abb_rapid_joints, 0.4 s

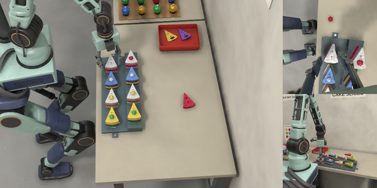R joints 24 8 12 140 -3 33 69, 325 -63 54, 0 0 -100, 98 20 0, 61. Torso joints 223. Base. Camera 248 -1153 1365, 11 56 -82, 98 -21 -2
MoveAbsJ [23.7,7.9,12.2,139.5,-3.2,32.6,69.3], vmax, fine, tool0;
g_MoveTo 61.3;
Set_torso [222.7];
Set_base [0.0,0.0,0.0];

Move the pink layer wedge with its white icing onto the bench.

MoveAbsJ [23.7,7.7,12.2,139.6,-3.2,32.6,69.4], vmax, fine, tool0;
g_MoveTo 43.0;
Set_base [-0.1,0.0,0.0];
